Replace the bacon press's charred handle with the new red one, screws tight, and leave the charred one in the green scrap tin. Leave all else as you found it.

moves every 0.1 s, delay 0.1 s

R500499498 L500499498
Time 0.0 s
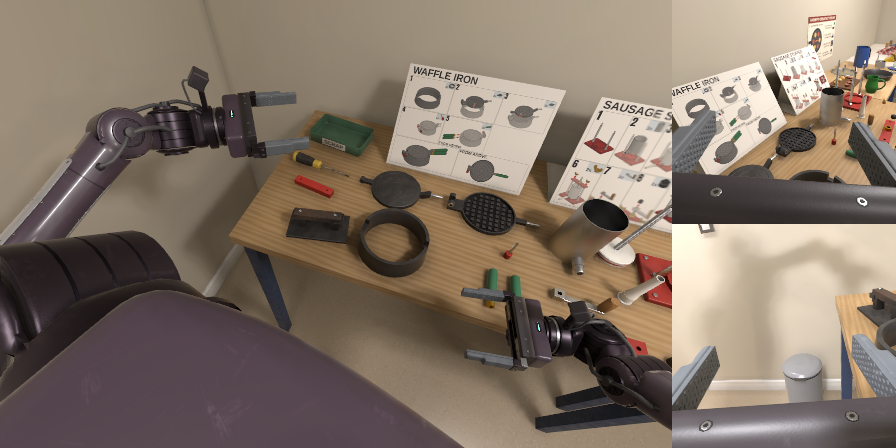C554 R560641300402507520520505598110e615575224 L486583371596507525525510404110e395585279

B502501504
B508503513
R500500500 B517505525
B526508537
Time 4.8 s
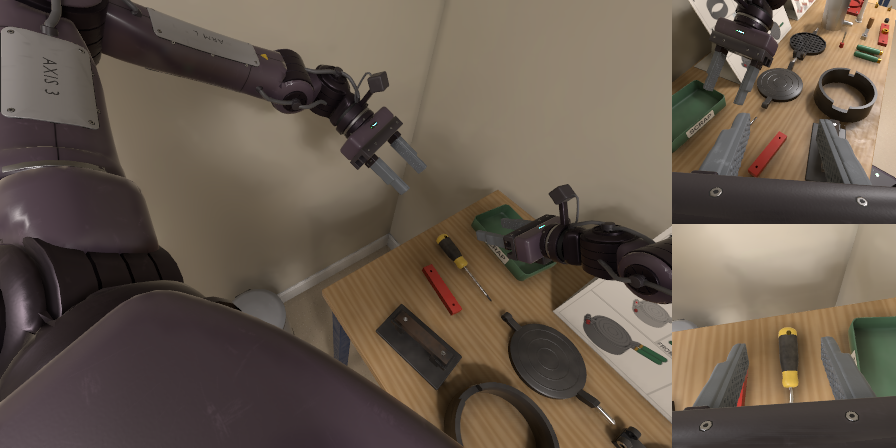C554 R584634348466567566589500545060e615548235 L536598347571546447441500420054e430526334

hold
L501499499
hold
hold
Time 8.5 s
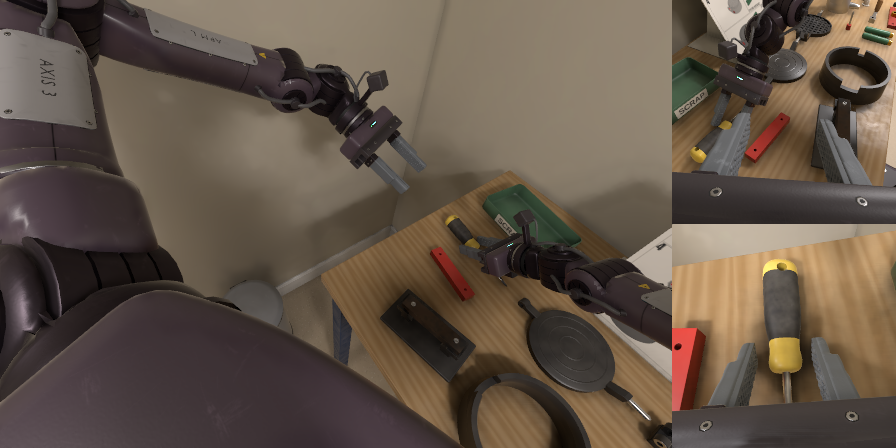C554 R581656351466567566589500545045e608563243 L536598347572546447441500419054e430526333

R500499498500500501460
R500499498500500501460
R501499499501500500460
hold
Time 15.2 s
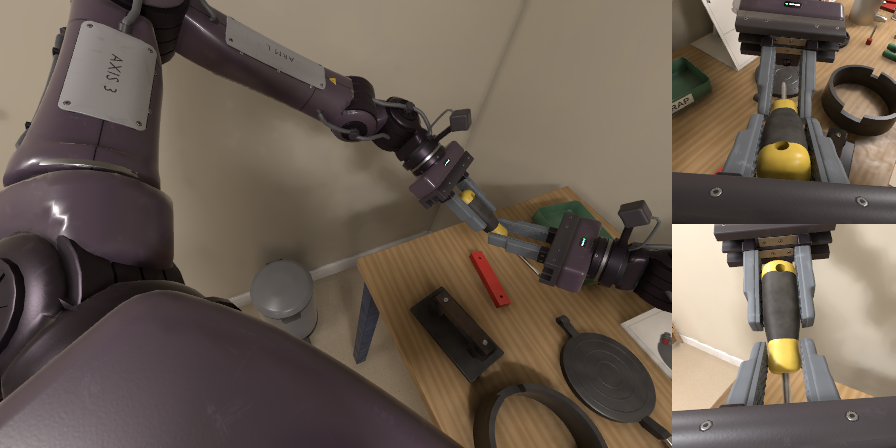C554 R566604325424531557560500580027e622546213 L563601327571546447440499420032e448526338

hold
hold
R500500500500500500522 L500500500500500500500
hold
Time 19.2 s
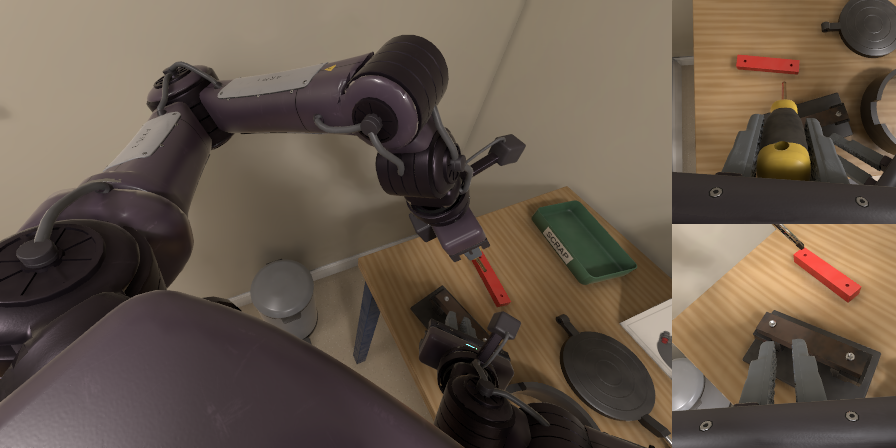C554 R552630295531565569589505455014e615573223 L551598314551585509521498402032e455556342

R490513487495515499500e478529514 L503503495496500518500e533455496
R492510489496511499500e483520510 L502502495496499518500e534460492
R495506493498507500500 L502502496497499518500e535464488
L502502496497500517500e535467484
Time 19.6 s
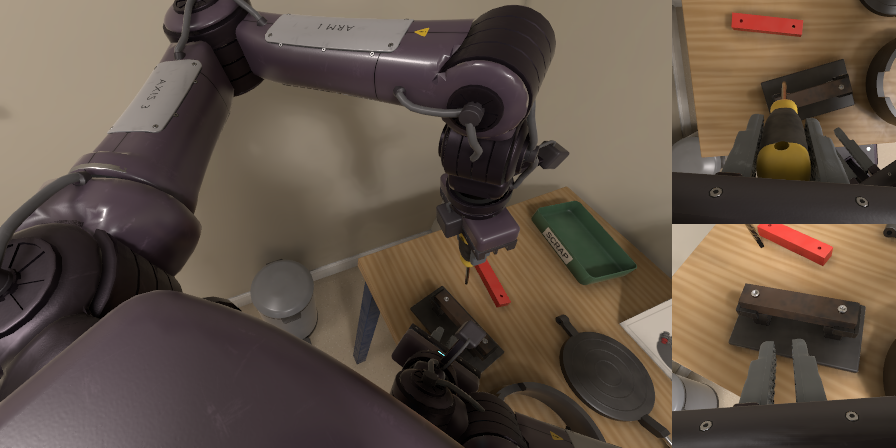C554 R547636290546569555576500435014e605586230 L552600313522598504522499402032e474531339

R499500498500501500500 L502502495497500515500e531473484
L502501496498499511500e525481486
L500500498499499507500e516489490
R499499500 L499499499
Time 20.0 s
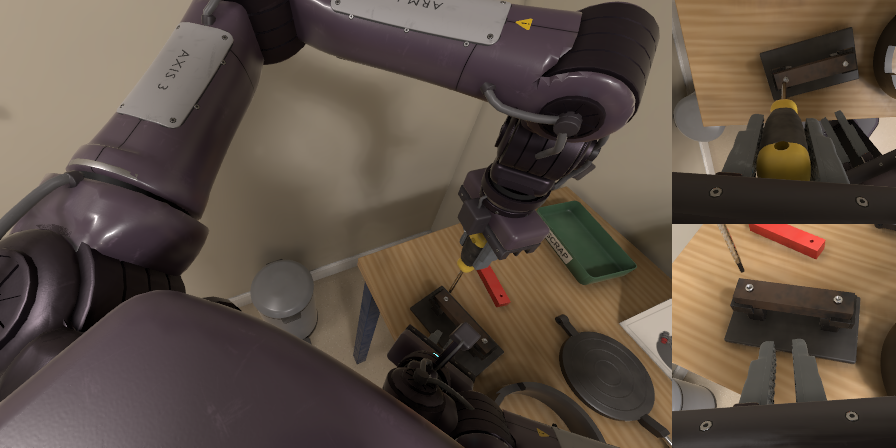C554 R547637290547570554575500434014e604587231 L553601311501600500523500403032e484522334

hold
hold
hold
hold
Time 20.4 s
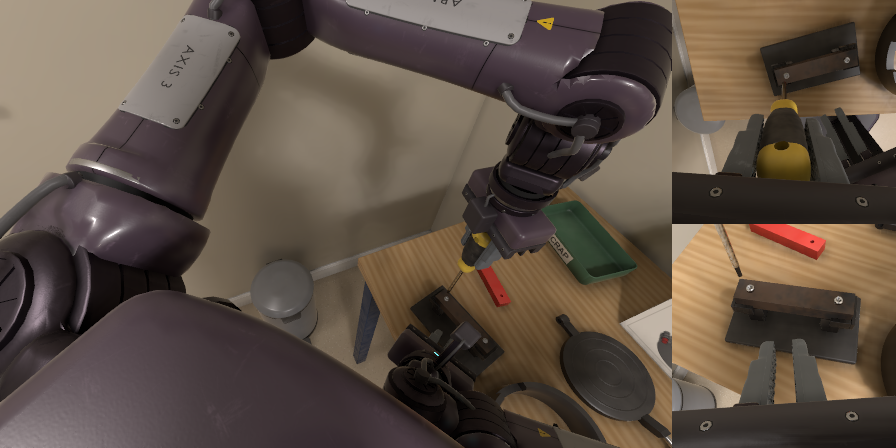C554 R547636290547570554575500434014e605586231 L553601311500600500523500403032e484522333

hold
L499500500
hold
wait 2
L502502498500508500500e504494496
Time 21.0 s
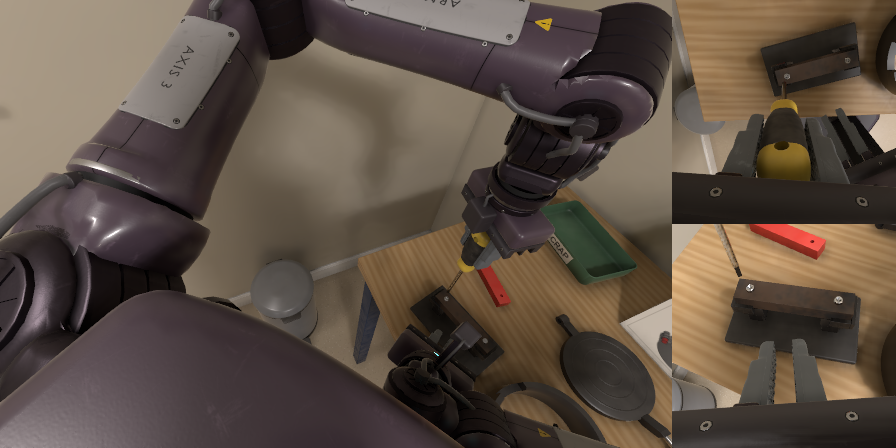C554 R547636290547570554575500434014e605586231 L553601312500600500523500403032e484522333

L504505498500518500500e506486492
L504503498500533500500e504472485
L501500499500547500500e501468483
L498498499500553500500
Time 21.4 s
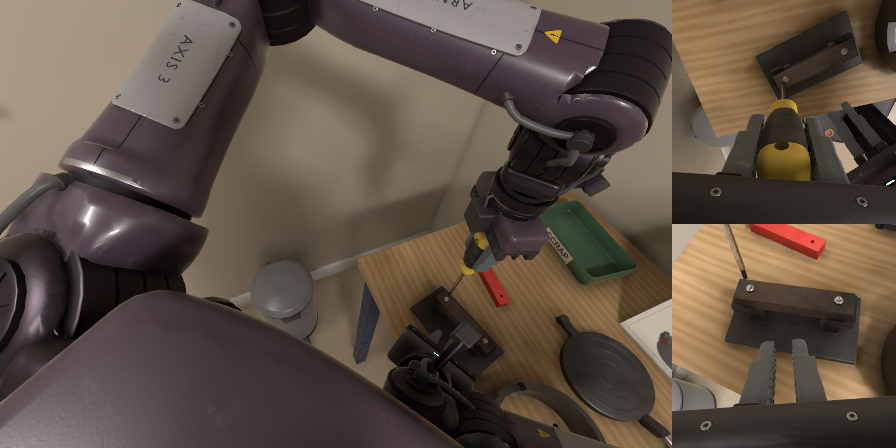C554 R547636290547570554575500434014e605586230 L555603311500600500495500400032e486515330

L498498498500554500500
L498499499500554500500
L499499500500554500500
L499499500500554500500
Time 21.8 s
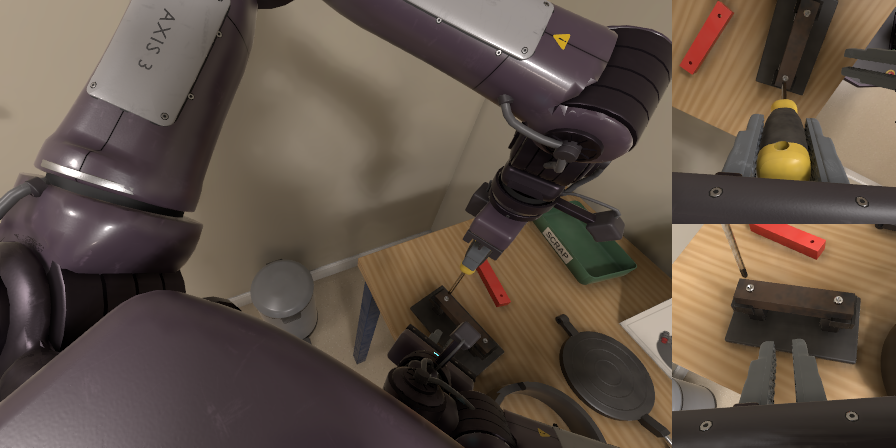C554 R547636290547570554575500434014e605586231 L555603311500600500418500443032e485506324

L499499499500550500500
L499499499500531500500
hold
L499499499
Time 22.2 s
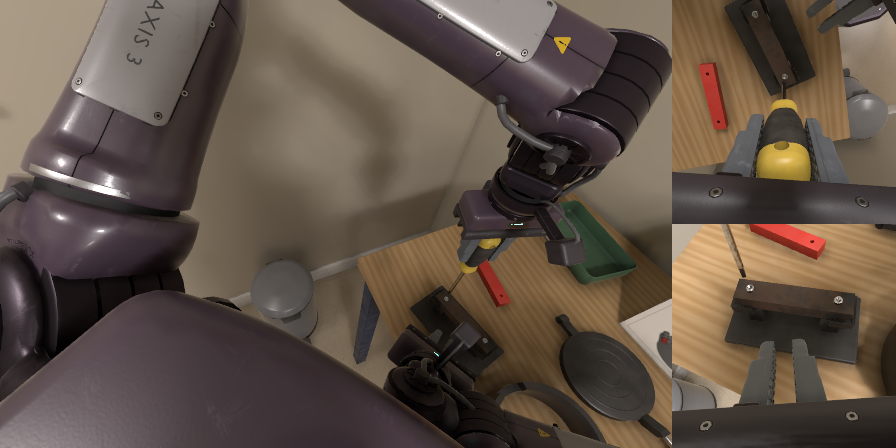C554 R547636290547570554575500434014e605586231 L555603311500600500400500498032e485504322

L499499499500500500500
R500501500 L499500499
R503508502 L499501498
R507517506 L499503498
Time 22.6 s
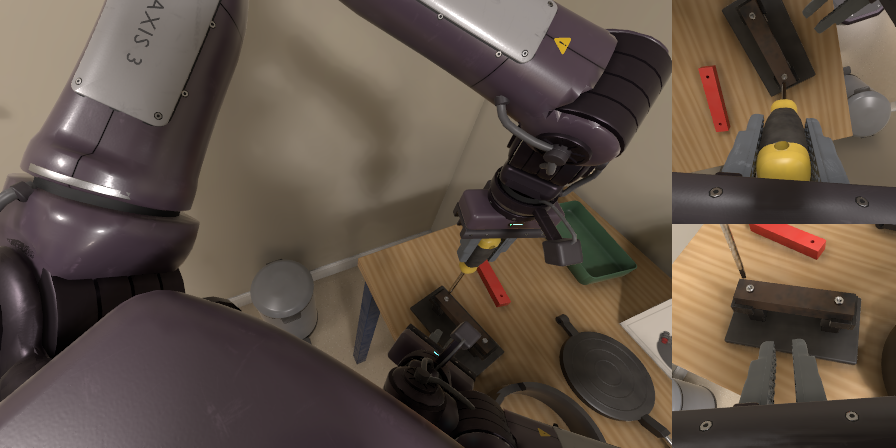C554 R547637290547570554575500434014e605586231 L555603311500600500400500498032e485504322

R511527510 L499503498
R514532512 L499503498
R512529511 L499503498
R509523508 L499504498
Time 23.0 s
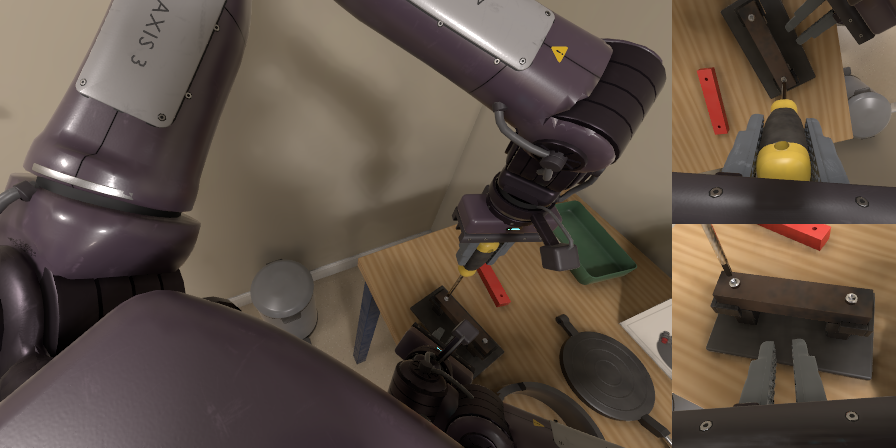C554 R553650296547570554575500434014e605587229 L554605311500600500400500498032e486505323

R504517504 L499507498
R500512500 L498508498500497500500
R499507498 L498505499500478500500
L499505500499458500500
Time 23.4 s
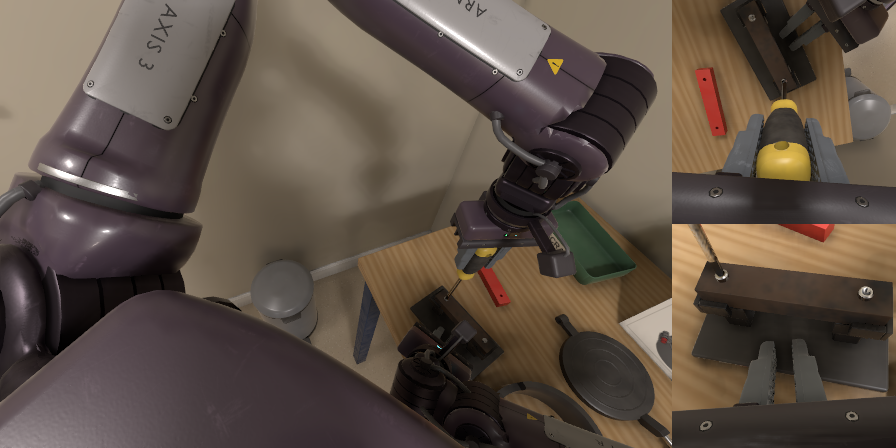C553 R554655297548569555575501434014e605587231 L555607311500600501400500492032e487506324

L500505501498449500500
L500504501498447500500
L499504500499446500500
L499504499500446500500
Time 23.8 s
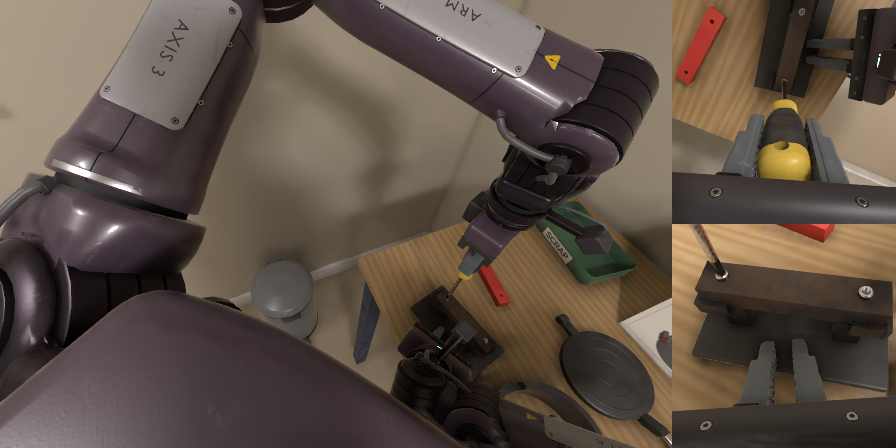C553 R555654297548569555575501434014e605587231 L555607311500600500433500426032e487511327

L499503499500446500500e500508504
L499503500499447500500e500503502
L499504500499447499500e500504502
L499504499499446499500e499501501
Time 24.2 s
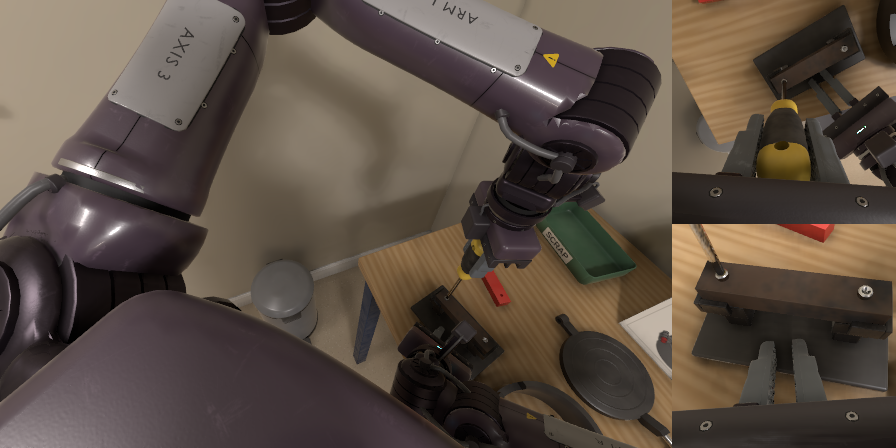C553 R555654298548569555575501434014e605587231 L555607311500600500507500400032e487515329

L499504499500446500500e500504502
L499504499499447500500e500502501
L499504500499447500500e500503502
L499504499499447500500e500501500
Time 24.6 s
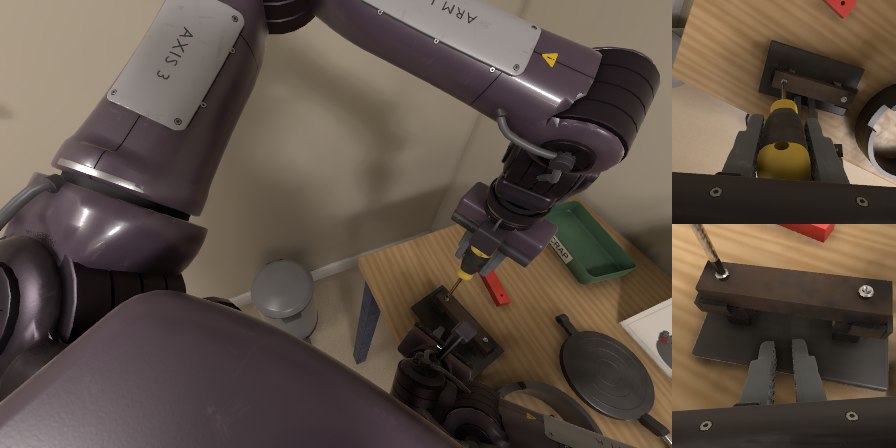C553 R555654298548569555575501434014e605587231 L555607311500600500577500437032e487514329

L499504499499447500500e500503501
L499504499500446500500e501503501
L499504499500446500500e501502501
L499504500499447500500e500504502
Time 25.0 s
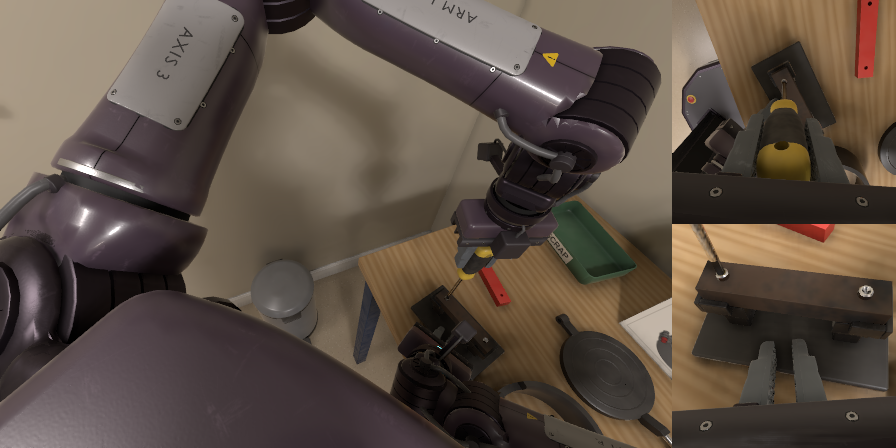C553 R555654298548569555575501434014e605587231 L555607311500600501599500512032e487514329

L499504500499447499500e500502501
L499504499500446499500e500502501
L499504499500446500500e501501500
L500504500499447500500e501505502
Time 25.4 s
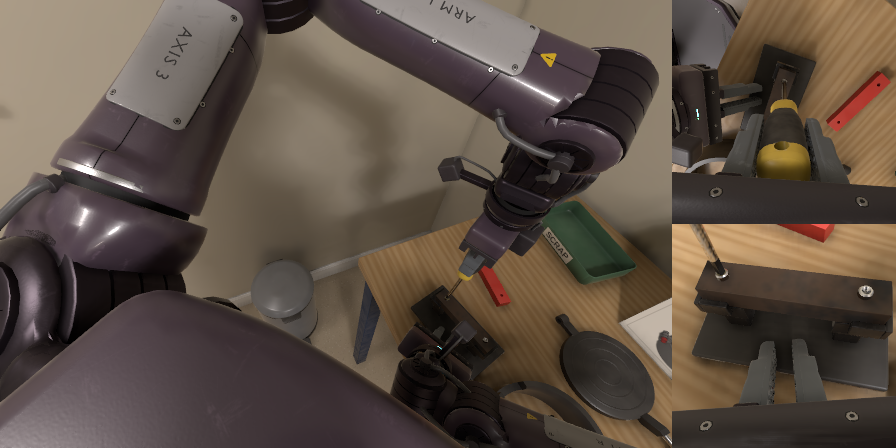C553 R555654298548569555575501434014e605587231 L555607311500600501560499580032e487514330

L500504500499447500500e500502501
L499504499500447500500e500503502
L499504499500446499500e500509505
L499504500500450500500e500508504
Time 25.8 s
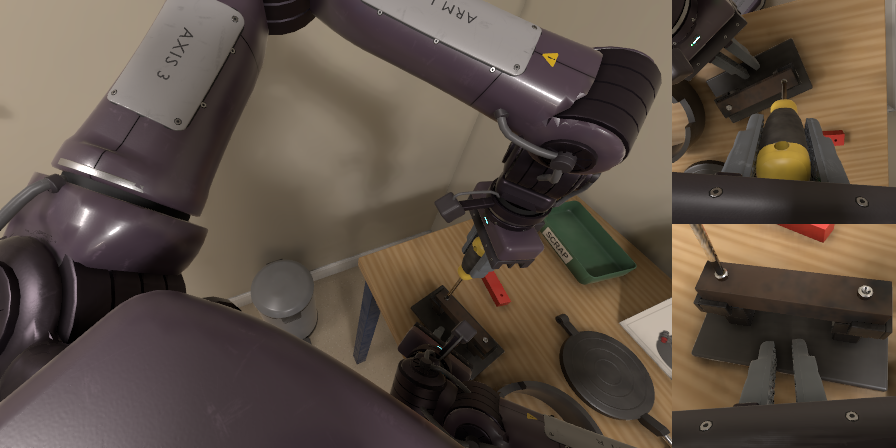C553 R555654298548569555575501434014e605587231 L555607311500600501485499599032e487515330

L499504500499469500500e500503501
hold
L499504500500498500500
hold
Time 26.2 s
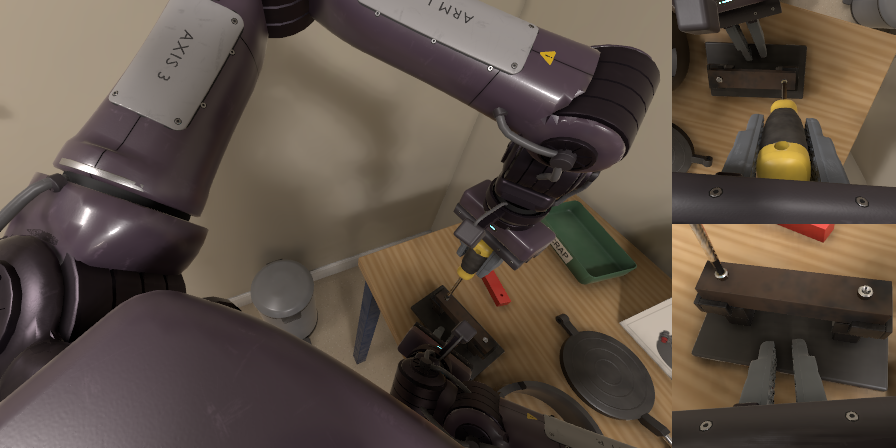C553 R555654298548569555575501434014e605587231 L555607311500600500449500586032e487515330

hold
L499499499500504500500
L499495499500511500500
L500494500499528500500
L500497500500545500500
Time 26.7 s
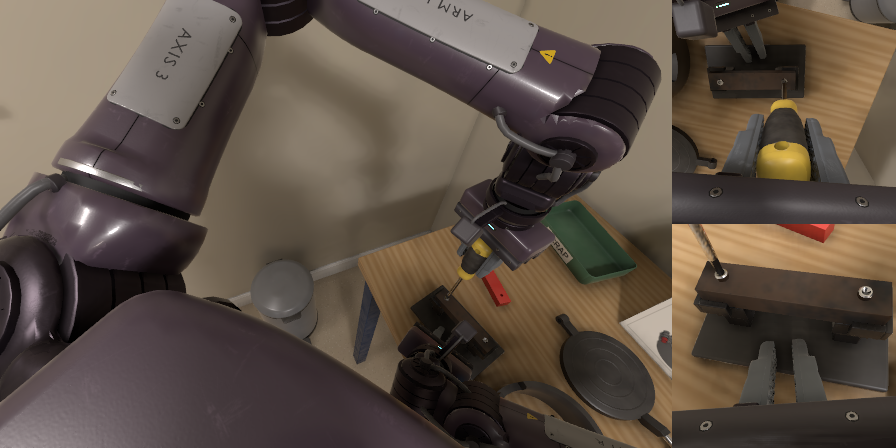C553 R555654297548569555575501434014e605587231 L555606311500600500456500590032e486515330

R500508498 L499499500500553500500e502487492
L499499500500554500500
L500499500500554500500
L500500500501554500500e503487490
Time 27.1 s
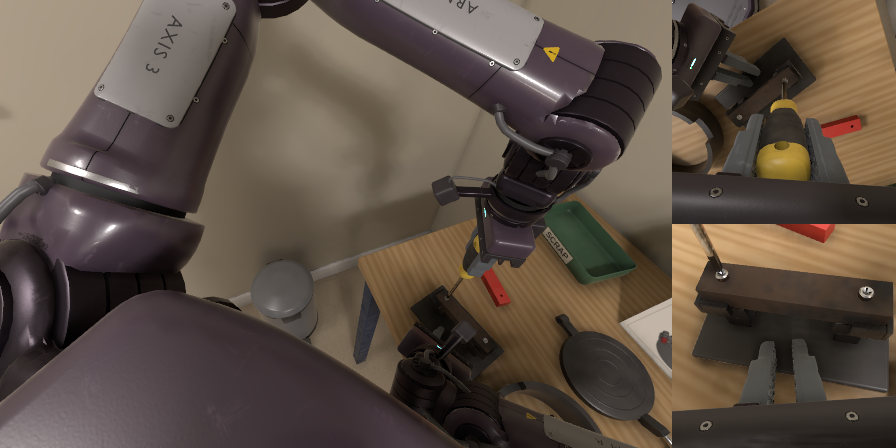C553 R555654298548569555575501434014e605587231 L555605311500600500529500596032e486510327

L500500500501554500500
L500499500500554500500
L500499500500554500500e502488488
L500500501500554500500
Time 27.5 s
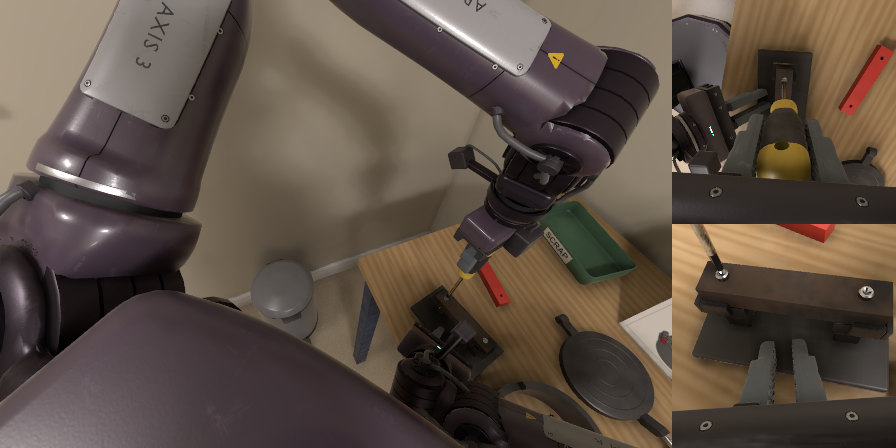C553 R555654298548569555575501434014e605587231 L555606311500600500594500534032e487503322

L500499500500554500500
L501499500500555500500e504487486
L500500499500555500500
L500500499500554500500
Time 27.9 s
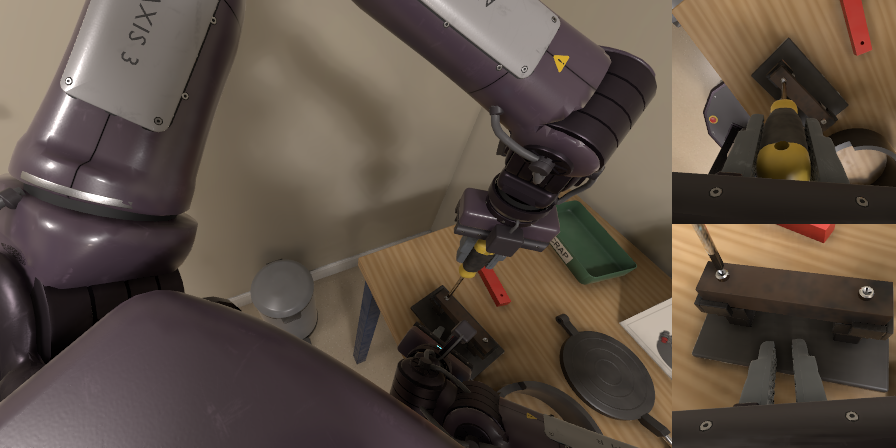C553 R555654298548568555575501434014e605587231 L555605311500600500589500454032e488497316

L500499499500554500500e502494493
L500499500500554500500
L499500500500554500500e501499498
L499500500500554500500e500502502
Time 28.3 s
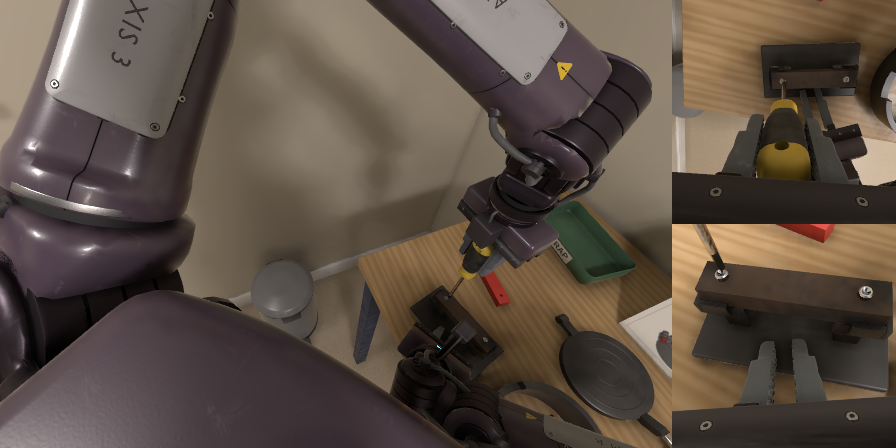C553 R555654298548569555575501434014e605587231 L555606311500600500536500407032e489495313

L500500499500555500500e501500499
L500499500500555500500e501500499
L499499499500554500500e500502502
L499500499500552500500e501501500
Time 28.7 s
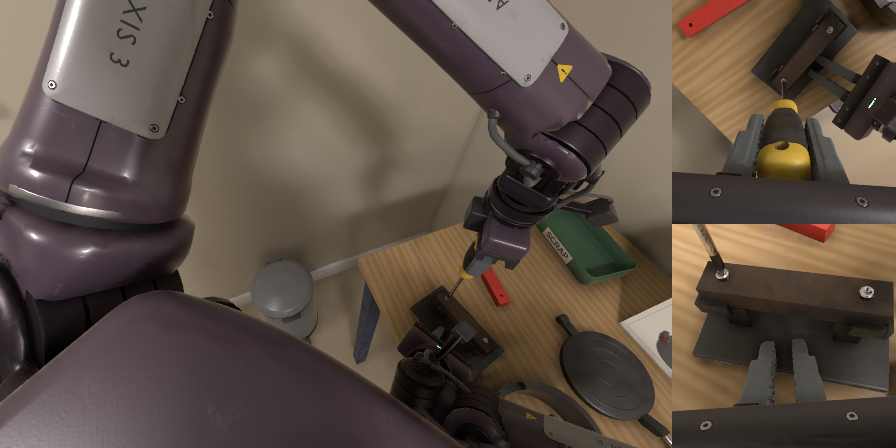C553 R555654298548568555575501434014e605587231 L555605311500600500455500411032e489495313

L499503500500540500500e503502500
L500506500500521500500e503507506
L500505500500490500500e501512512
L500502500499462500500e499513515
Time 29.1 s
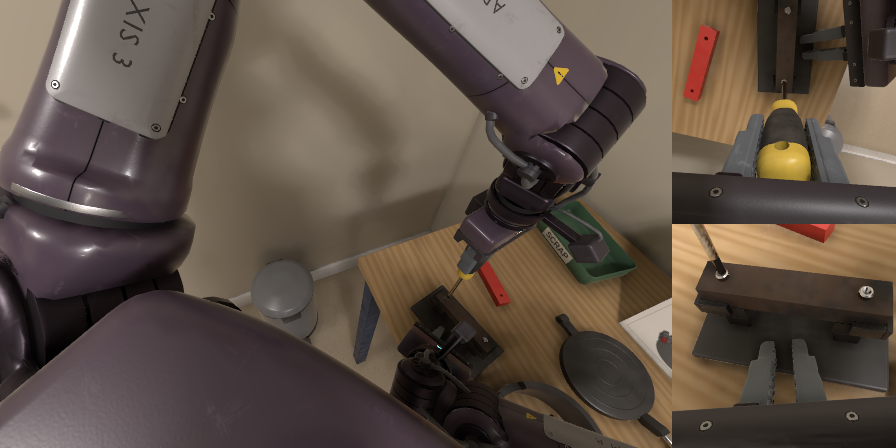C553 R555654298548568555575501434014e605587231 L555607311500600501413500450032e489496314

L499501500499449499500
L499501500499447499500
L500501500499447500500
L500502500499447500500
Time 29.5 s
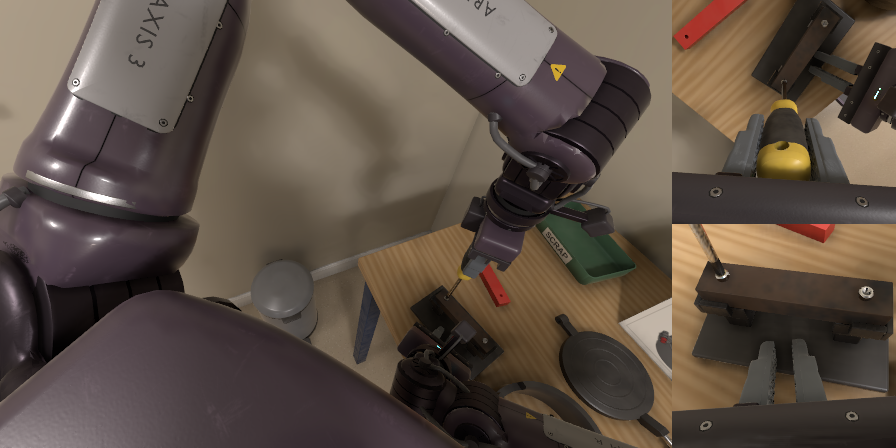C553 R555655298548569555575501434014e605587231 L555607311500600500462500407032e488502320

L499502499500446500500e499513510
L499501499500446499500
L499502499500447499500
L500502500499447500500
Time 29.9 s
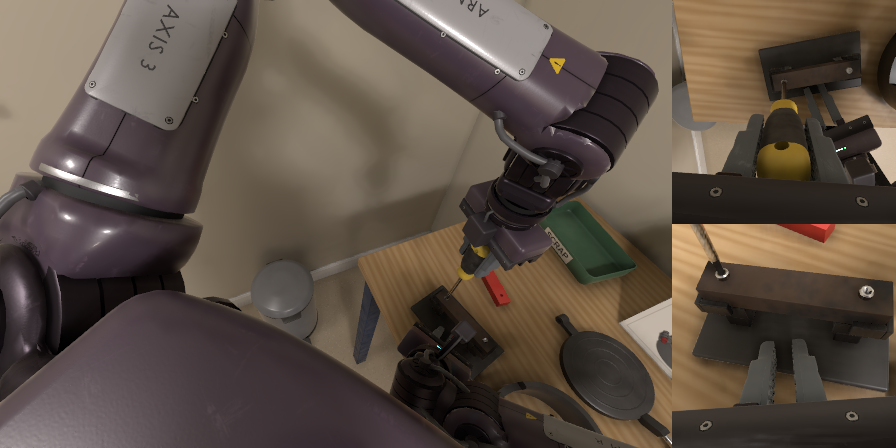C553 R555654298548568555575501434014e605587231 L555607311500600501540501408032e487507324

L500502500499447500500e500511507
L499502499499446499500e499507505
L499502499500446499500
L500502499500447500500
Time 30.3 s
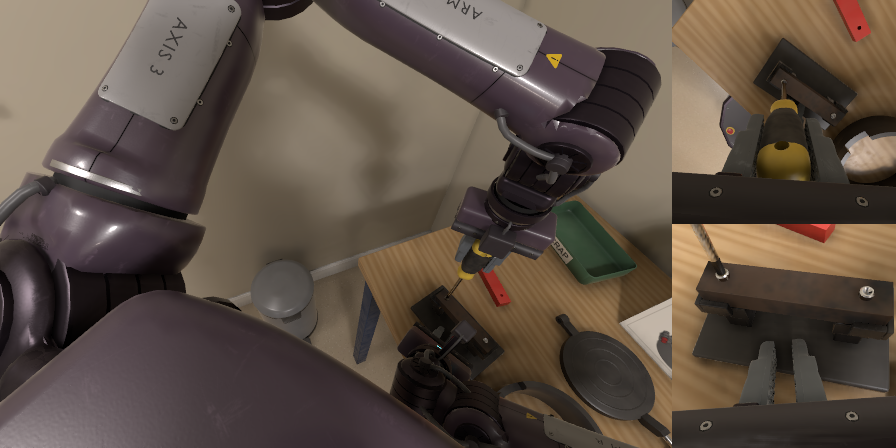C553 R555654298548568555575501434014e605587231 L555607311500600501597500475032e487512328

L500502500499447500500e499510506
L499502500499447499500e498502502
L499502499500447499500
L500502499500447500500e501501500
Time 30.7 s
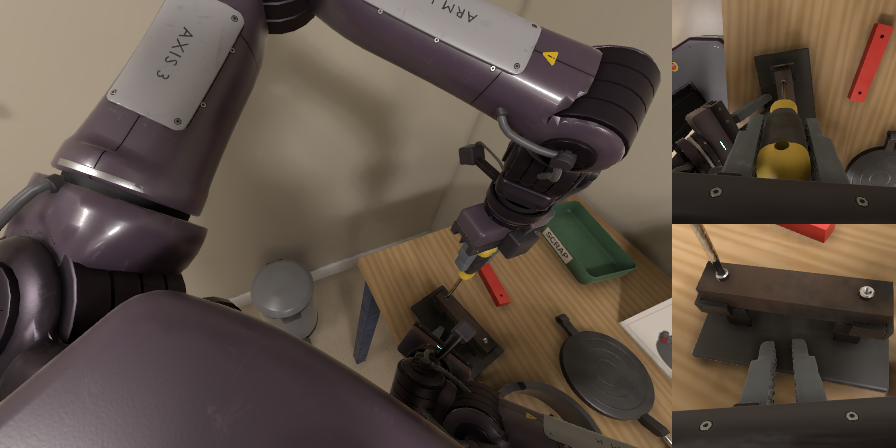C553 R555654298548568555575501434014e605587231 L555607311500600500586500551032e487515330

L500502499499446500500e500500500
L500502499500447500500e500498499
L500502499500447500500e500501501
L500502499500446499500e500502501
